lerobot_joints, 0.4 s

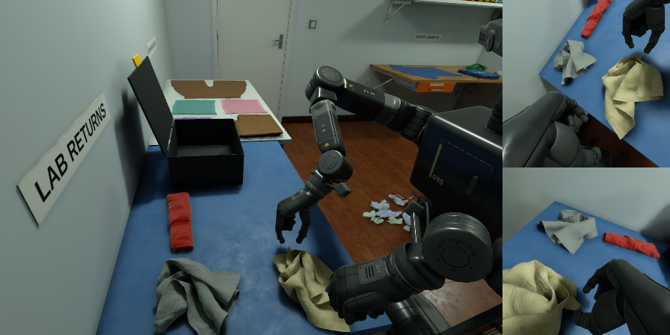R joints 118 23 -120 111 53 -56 120, 527 -10 55, 4 30 -95, 99 -14 0, 17, tips 15 25 125, 15 69 125, 6 44 74, -10 40 66, -21 39 60. L joints 116 59 -101 113 86 -66 30, 492 222 121, -15 7 -99, -89 42 17, 28, tips 15 -17 124, 15 -76 125, 6 -43 74, -10 -40 66, -22 -39 59. Torso joints 188. Base. Camera 749 437 577, -19 -82 -53, -98 19 5
{"right_j1.pos": 117.7, "right_j2.pos": 22.9, "right_j3.pos": -119.8, "right_j4.pos": 111.1, "right_j5.pos": 52.6, "right_j6.pos": -55.8, "right_j7.pos": 119.9, "right_grip.pos": 17, "right_thumb_x.pos": 15.0, "right_thumb_y.pos": 24.8, "right_thumb_z.pos": 124.6, "right_index_x.pos": 15.2, "right_index_y.pos": 69.2, "right_index_z.pos": 125.3, "right_middle_x.pos": 6.3, "right_middle_y.pos": 43.7, "right_middle_z.pos": 74.5, "right_ring_x.pos": -9.8, "right_ring_y.pos": 40.4, "right_ring_z.pos": 66.0, "right_little_x.pos": -21.3, "right_little_y.pos": 39.1, "right_little_z.pos": 59.6, "left_j1.pos": 116.1, "left_j2.pos": 59.3, "left_j3.pos": -101.5, "left_j4.pos": 112.8, "left_j5.pos": 86.0, "left_j6.pos": -65.5, "left_j7.pos": 30.4, "left_grip.pos": 29, "left_thumb_x.pos": 14.6, "left_thumb_y.pos": -16.7, "left_thumb_z.pos": 124.4, "left_index_x.pos": 15.2, "left_index_y.pos": -76.5, "left_index_z.pos": 125.4, "left_middle_x.pos": 6.2, "left_middle_y.pos": -43.2, "left_middle_z.pos": 74.4, "left_ring_x.pos": -9.9, "left_ring_y.pos": -40.0, "left_ring_z.pos": 66.1, "left_little_x.pos": -21.6, "left_little_y.pos": -39.2, "left_little_z.pos": 59.0, "t1.pos": 187.8, "forward.pos": 0.0, "left.pos": 0.0, "turn_left.pos": 0.0}

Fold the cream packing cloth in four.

{"right_j1.pos": 114.9, "right_j2.pos": 20.3, "right_j3.pos": -119.5, "right_j4.pos": 109.5, "right_j5.pos": 50.7, "right_j6.pos": -59.1, "right_j7.pos": 124.7, "right_grip.pos": 16, "right_thumb_x.pos": 15.0, "right_thumb_y.pos": 25.8, "right_thumb_z.pos": 124.6, "right_index_x.pos": 15.2, "right_index_y.pos": 68.2, "right_index_z.pos": 125.3, "right_middle_x.pos": 6.2, "right_middle_y.pos": 43.1, "right_middle_z.pos": 74.8, "right_ring_x.pos": -10.1, "right_ring_y.pos": 40.4, "right_ring_z.pos": 65.7, "right_little_x.pos": -20.6, "right_little_y.pos": 39.1, "right_little_z.pos": 59.2, "left_j1.pos": 116.1, "left_j2.pos": 59.3, "left_j3.pos": -101.5, "left_j4.pos": 112.8, "left_j5.pos": 86.0, "left_j6.pos": -65.5, "left_j7.pos": 30.4, "left_grip.pos": 29, "left_thumb_x.pos": 14.8, "left_thumb_y.pos": -16.5, "left_thumb_z.pos": 124.4, "left_index_x.pos": 14.8, "left_index_y.pos": -76.5, "left_index_z.pos": 125.4, "left_middle_x.pos": 6.2, "left_middle_y.pos": -43.1, "left_middle_z.pos": 74.5, "left_ring_x.pos": -9.9, "left_ring_y.pos": -40.0, "left_ring_z.pos": 65.8, "left_little_x.pos": -21.3, "left_little_y.pos": -39.7, "left_little_z.pos": 58.7, "t1.pos": 187.8, "forward.pos": 0.0, "left.pos": 0.0, "turn_left.pos": 0.0}
